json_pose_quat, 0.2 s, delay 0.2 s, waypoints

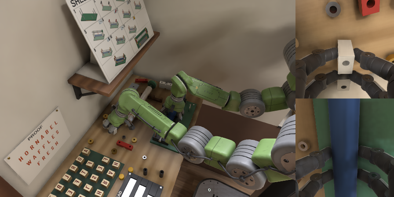R 484 -89 863, 10 0 -99, -99 -9 -10, 29, tips 18 -22 145, 18 23 146, -18 23 146, -18 -22 145. L 707 109 865, 40 6 -91, 15 98 13, 14, tips 18 15 146, 18 -15 145, -18 -15 145, -18 14 145. Base. Camera 277 571 1678, 32 -63 -71, -88 -48 2
{"right": {"position": [0.484, -0.089, 0.863], "rotation": [0.035, -0.738, 0.673, -0.037], "gripper": 0.029, "thumb": [0.018, -0.022, 0.145], "index": [0.018, 0.023, 0.146], "middle": [-0.018, 0.023, 0.146], "ring": [-0.018, -0.022, 0.145]}, "left": {"position": [0.707, 0.109, 0.865], "rotation": [0.202, 0.089, 0.974, 0.050], "gripper": 0.014, "thumb": [0.018, 0.015, 0.146], "index": [0.018, -0.015, 0.145], "middle": [-0.018, -0.015, 0.145], "ring": [-0.018, 0.014, 0.145]}, "base": [0.000, 0.000, 0.000]}

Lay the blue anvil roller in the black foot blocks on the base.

{"right": {"position": [0.483, -0.088, 0.862], "rotation": [0.036, -0.738, 0.673, -0.039], "gripper": 0.033, "thumb": [0.018, -0.025, 0.145], "index": [0.018, 0.026, 0.146], "middle": [-0.018, 0.024, 0.146], "ring": [-0.018, -0.024, 0.146]}, "left": {"position": [0.706, 0.109, 0.866], "rotation": [0.203, 0.089, 0.974, 0.049], "gripper": 0.000, "thumb": [0.018, -0.004, 0.137], "index": [0.018, 0.013, 0.132], "middle": [-0.019, 0.014, 0.129], "ring": [-0.019, -0.014, 0.130]}}
